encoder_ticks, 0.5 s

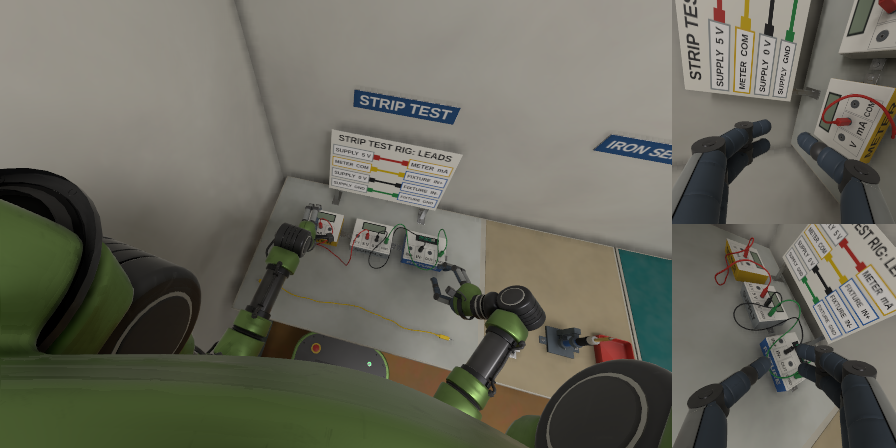R joints 29 -18 111 33 -106 -29, 408 -217 209, 66 48 -57, 74 -31 59, 28, tips 0 -23 145, 12 22 147, -12 22 147. L joints -6 -18 110 -1 -68 11, 508 197 210, 89 4 -45, -44 -9 -89, 28, tips 0 23 146, 12 -22 147, -12 -22 147. Torso joints 778. Base. Camera 93 16 1014, 44 12 -89, 26 -97 0
2374,1844,3305,2419,837,1721,28,0,-23,145,12,22,147,-12,22,147,1981,1838,3299,2037,1276,2174,28,0,23,146,12,-22,147,-12,-22,147,778,0,0,2048

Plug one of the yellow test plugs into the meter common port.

2342,1834,3331,2132,820,1654,28,0,-24,145,12,22,147,-12,23,147,2152,1835,3347,1936,895,1923,28,0,24,146,12,-22,147,-12,-22,147,778,0,0,2048
